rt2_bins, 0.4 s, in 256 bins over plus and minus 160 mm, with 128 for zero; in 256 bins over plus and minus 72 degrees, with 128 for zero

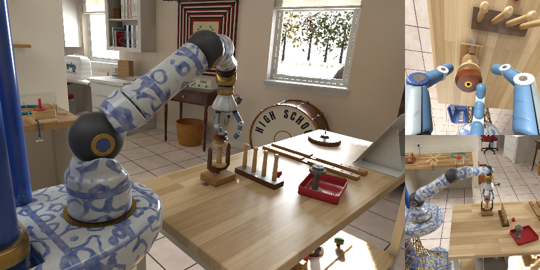R 625 101 191, 1 0 -100, -47 -88 0, 59, tips 0 -48 147, 40 24 147, 0 18 135. Base. Camera -256 -593 518, 71 64 -29, 68 -73 4

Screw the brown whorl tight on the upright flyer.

0 128 128 128 128 128 128 101 128 128 128 121 122 129 133 123 129 128 128 128
